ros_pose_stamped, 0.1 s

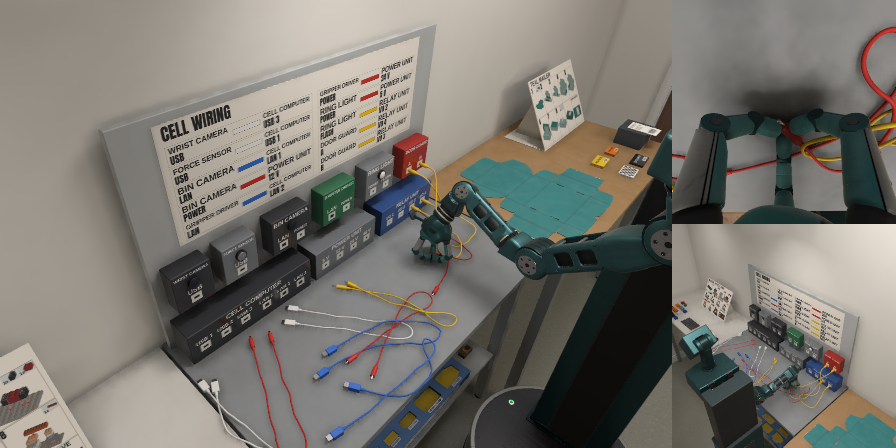R 57 -533 5, 0 0 -100, -86 51 0, 9, tips 0 -12 134, 14 8 135, -9 5 134. Base. Camera 1048 21 976, -57 -55 -61, -70 71 1
pose: {position: {x: 0.0567, y: -0.5327, z: 0.0050}, orientation: {x: 0.495, y: -0.869, z: 0.000, w: 0.001}}
gripper: {position: 0.0095}
thumb: {thumb_x: 0.0000, thumb_y: -0.0123, thumb_z: 0.1339}
index: {index_x: 0.0139, index_y: 0.0080, index_z: 0.1355}
middle: {middle_x: -0.0093, middle_y: 0.0054, middle_z: 0.1336}
base: {forward: 0.0000, left: 0.0000, turn_left: 0.000}

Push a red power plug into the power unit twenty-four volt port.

pose: {position: {x: 0.0595, y: -0.5371, z: 0.0159}, orientation: {x: 0.496, y: -0.868, z: 0.000, w: 0.001}}
gripper: {position: 0.0000}
thumb: {thumb_x: 0.0000, thumb_y: -0.0034, thumb_z: 0.1278}
index: {index_x: -0.0035, index_y: -0.0016, index_z: 0.1231}
middle: {middle_x: 0.0027, middle_y: -0.0019, middle_z: 0.1229}
